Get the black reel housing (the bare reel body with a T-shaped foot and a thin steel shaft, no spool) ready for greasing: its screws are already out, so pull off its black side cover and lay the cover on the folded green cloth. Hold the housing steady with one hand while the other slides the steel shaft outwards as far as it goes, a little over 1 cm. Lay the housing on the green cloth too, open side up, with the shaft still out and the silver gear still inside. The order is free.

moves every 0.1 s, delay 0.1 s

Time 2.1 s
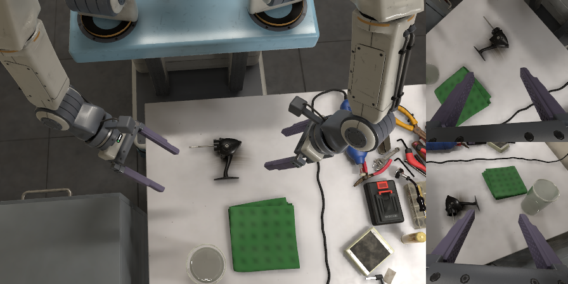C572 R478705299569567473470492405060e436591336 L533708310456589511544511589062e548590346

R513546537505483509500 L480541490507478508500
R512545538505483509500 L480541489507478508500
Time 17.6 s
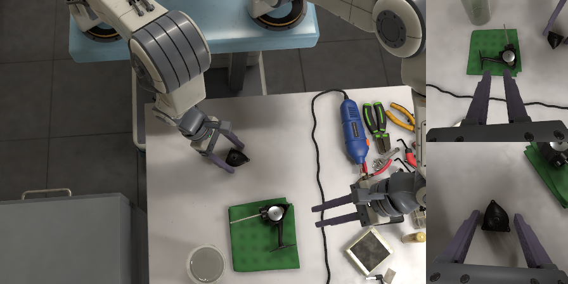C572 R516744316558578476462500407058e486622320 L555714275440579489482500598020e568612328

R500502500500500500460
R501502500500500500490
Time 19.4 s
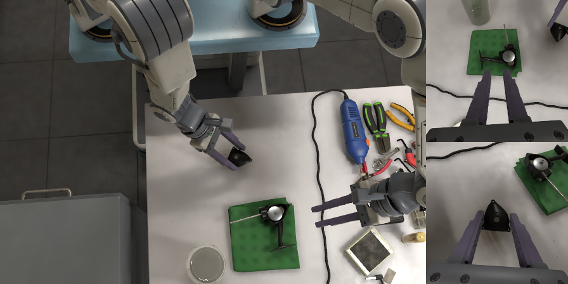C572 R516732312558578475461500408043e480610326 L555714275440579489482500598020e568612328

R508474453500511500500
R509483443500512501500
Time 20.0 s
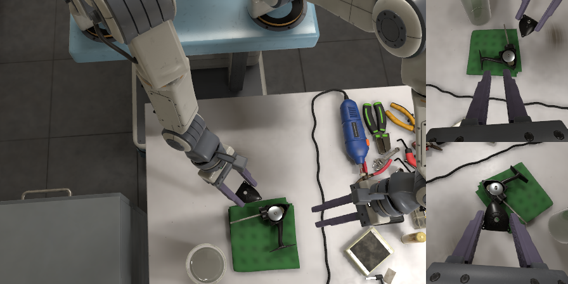C572 R520725287552579466444500417043e475604329 L555714275440579489482500598020e568612328

R508521444499512500500
R507526454499511500500
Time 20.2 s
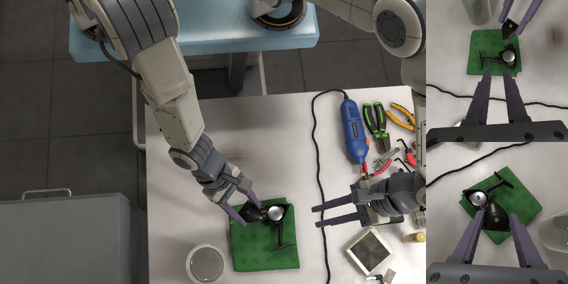C572 R522727276549578462438500421043e476608325 L555714275440579489482500598020e568612328

R505528468
R503527480
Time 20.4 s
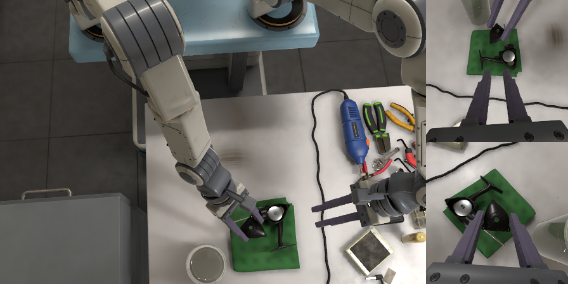C572 R523732269547578459434500425043e478613322 L555714275440579489482500598020e568612328

R501522490
R500516496500501500500
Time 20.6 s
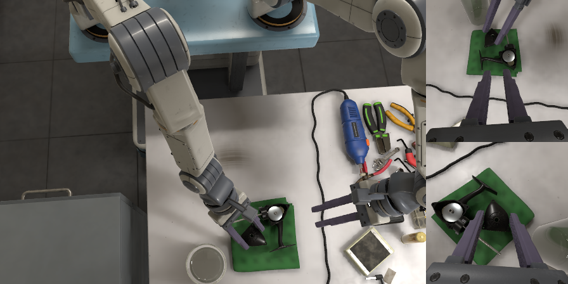C572 R524736266546578458432500426043e479618319 L555714275440579489482500598020e568612328

R500509499
R500505500
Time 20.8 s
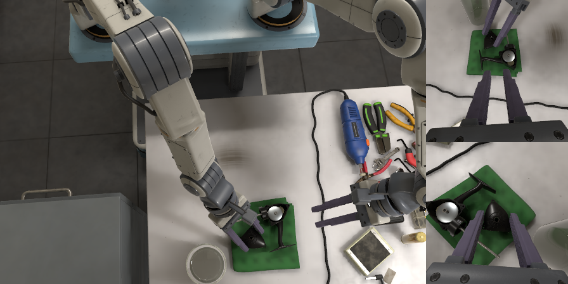C572 R524739265545578458432500427043e480621317 L555714275440579489482500598020e568612328

hold
hold
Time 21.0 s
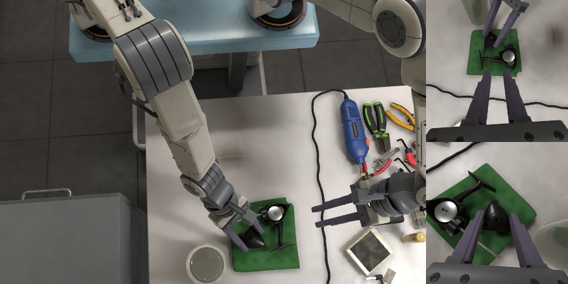C572 R524739265545578458432500427043e480622317 L555714275440579489482500598020e568612328

hold
R500500500500500500514
R500500500500500500511
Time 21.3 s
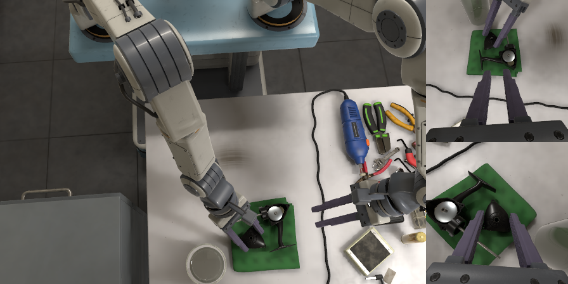C572 R524739265545578458432500427043e480622317 L555714275440579489482500598020e568612328

hold
hold
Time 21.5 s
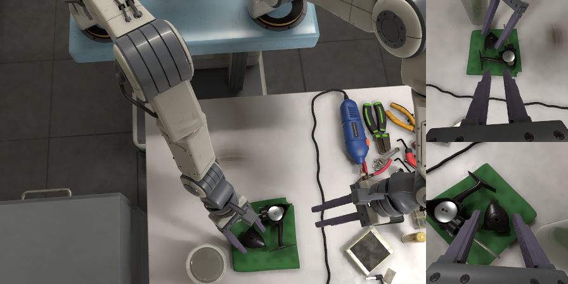C572 R524739265545578458432500427054e480622317 L555714275440579489482500598020e568612328

R499497501
R497491503
R494482506
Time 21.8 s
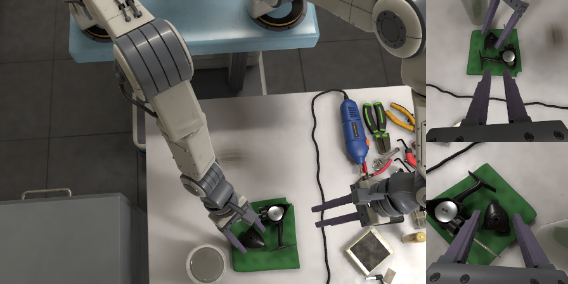C572 R524739265545578458432500427054e480622317 L555714275440579489482500598020e568612328

R490473511
R485467516
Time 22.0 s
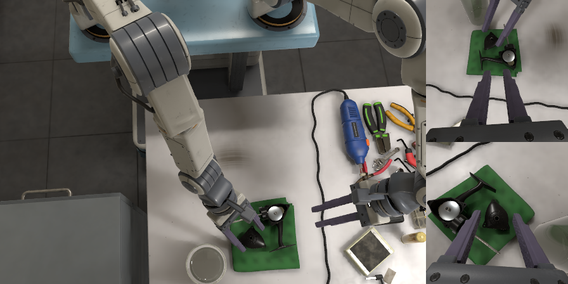C572 R523736266545578458432500427054e479620318 L555714275440579489482500598020e568612328

R481463522
R477462526
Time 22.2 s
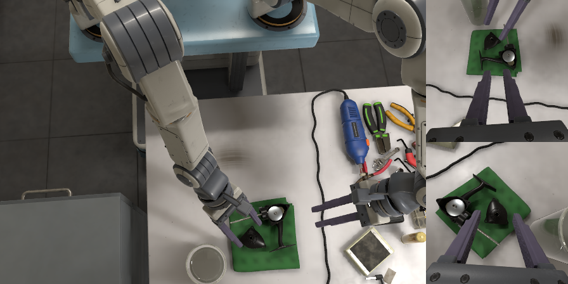C572 R520730269545578457432500427054e477614321 L555714275440579489482500598020e568612328

R475463530
R475467530
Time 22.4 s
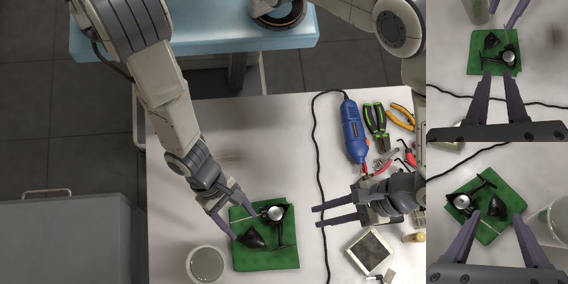C572 R516724273546578457432500427054e474608324 L555714275440579489482500598020e568612328

R478473527
R484481520
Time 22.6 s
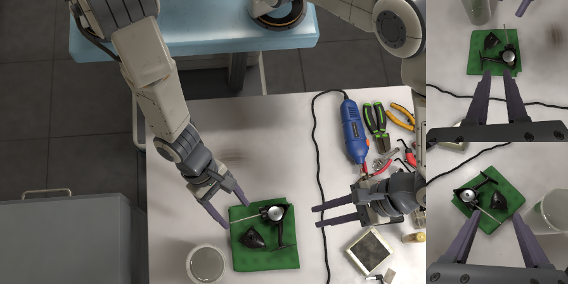C572 R512718278546578457432500427054e471602329 L555714275440579489482500598020e568612328

R491490512
R496496506
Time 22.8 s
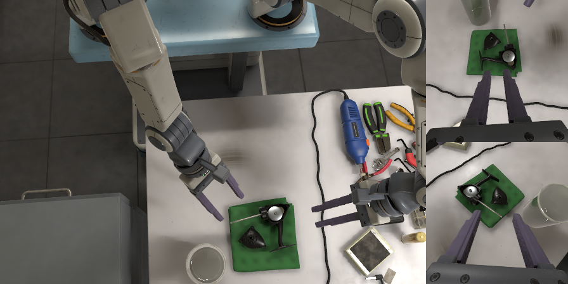C572 R509715281545578457432500427054e468598332 L555714275440579489482500598020e568612328

hold
hold
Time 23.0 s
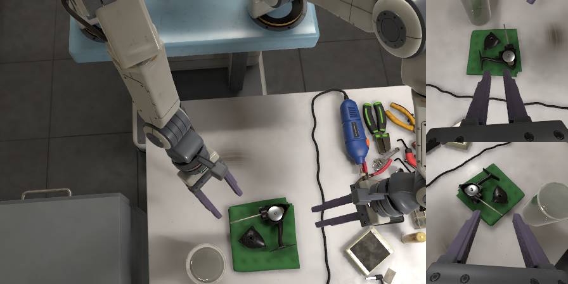C572 R509715282545578457432500427054e467597333 L555714275440579489482500598020e568612328

hold
hold
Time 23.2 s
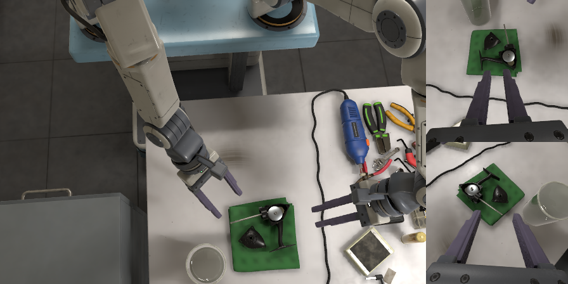C572 R509715282545578458432500427054e467597334 L555714275440579489482500598020e568612328

hold
hold
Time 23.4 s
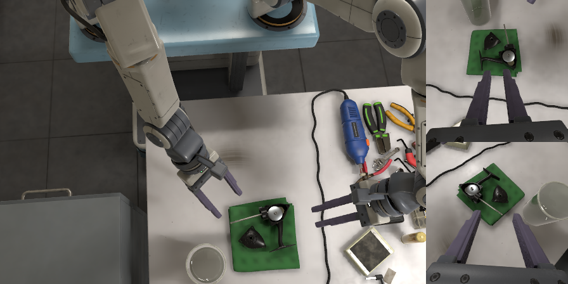C572 R509715282545578458432500427054e467597334 L555714275440579489482500598020e568612328

hold
hold
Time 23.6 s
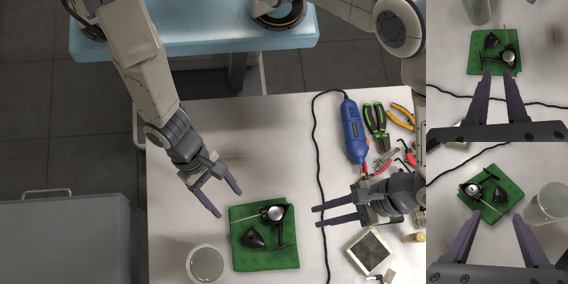C572 R509715282545578458432500427054e467597334 L555714275440579489482500598020e568612328

hold
hold
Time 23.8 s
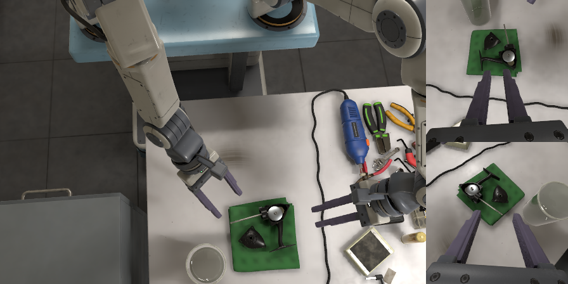C572 R509715282545578458432500427054e467597334 L555714275440579489482500598020e568612328

done
